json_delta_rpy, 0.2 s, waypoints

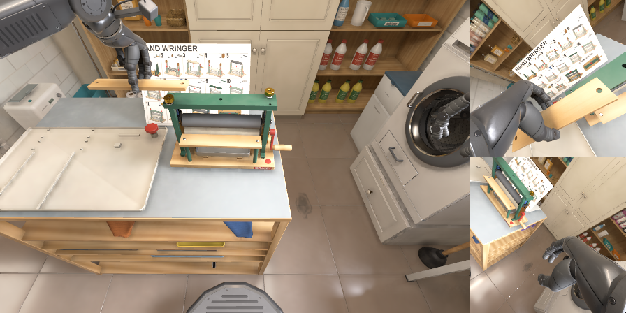R 336 -398 1161, 0 0 -100, 94 34 0, 33, tips 15 23 125, 24 70 126, 6 71 126, -10 40 66, -21 39 60. L 579 239 1137, -13 2 -99, -99 3 13, 42, tips 11 -1 124, 21 -58 124, 5 -59 123, -9 -33 67, -20 -34 60. Base. Head 0 50. Camera 72 -1 1437, 63 0 -77, 0 -100 0

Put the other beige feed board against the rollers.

{"right": {"position": {"x": 0.0, "y": -0.3, "z": 0.1}, "rotation": {"roll": 0.1, "pitch": 0.0, "yaw": 0.0}, "grip": 0.35, "thumb": {"thumb_x": 0.1, "thumb_y": 0.1, "thumb_z": 0.0}, "ring": {"ring_x": 0.0, "ring_y": 0.1, "ring_z": -0.3}, "little": {"little_x": -0.1, "little_y": 0.4, "little_z": -0.4}}, "left": {"position": {"x": 27.3, "y": -56.0, "z": -0.5}, "rotation": {"roll": -0.2, "pitch": 1.0, "yaw": -0.6}, "grip": 0.29, "thumb": {"thumb_x": 1.1, "thumb_y": -24.9, "thumb_z": -0.8}, "index": {"index_x": -0.6, "index_y": 8.1, "index_z": -3.0}, "middle": {"middle_x": -0.4, "middle_y": 11.0, "middle_z": -4.8}, "ring": {"ring_x": -0.2, "ring_y": 0.2, "ring_z": -0.1}, "little": {"little_x": 0.4, "little_y": -0.1, "little_z": 0.2}}, "base": {"forward": -0.1, "left": -0.1, "turn_left": 0.0}}
